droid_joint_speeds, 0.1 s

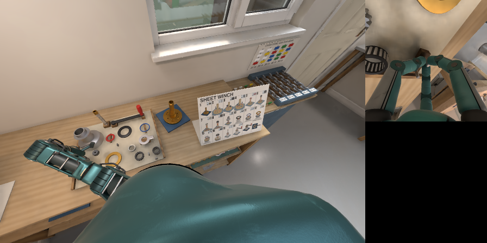R joints -50 43 67 -13 -99 -134, 388 393 48, -39 0 -92, -92 -1 39, 5, tips 0 -9 152, 10 6 152, -10 6 152. Torso joints 622. Base. Camera 98 -24 705, 53 -19 -83, -33 -94 0

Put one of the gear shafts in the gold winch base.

[0.00, 0.00, 0.00, 0.00, 0.00, 0.00, 1.00, 0.000, 0.000, 0.000, 0.000, 0.000, 0.000, 0.000, 0.000, 0.000, 0.000, 0.000, 0.000, 0.00]
